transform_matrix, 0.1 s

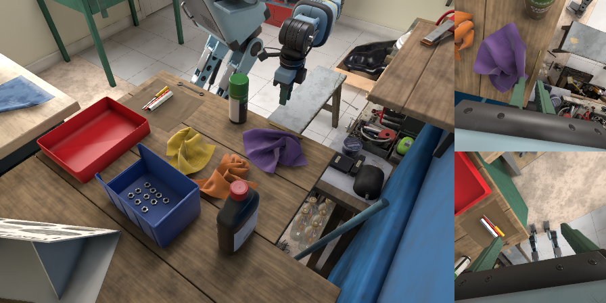R 497 40 293, 0 0 -100, 0 -100 0, 110. L 191 672 150, 1 0 -100, -94 -35 -1, 20. Base. Camera 775 1162 750, -39 -53 -75, -80 60 -1
right matrix: 1.000 0.000 0.001 0.497 0.000 -1.000 0.002 0.040 0.001 -0.002 -1.000 0.293; gripper: 0.110
left matrix: 0.348 -0.937 0.009 0.191 -0.937 -0.348 0.001 0.672 0.002 -0.008 -1.000 0.150; gripper: 0.020
base: 0.000 0.000 0.000

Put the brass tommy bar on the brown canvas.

right matrix: 1.000 0.000 0.002 0.497 0.000 -1.000 0.001 0.040 0.002 -0.001 -1.000 0.293
left matrix: 0.299 -0.954 0.009 0.171 -0.954 -0.299 0.000 0.679 0.002 -0.008 -1.000 0.108
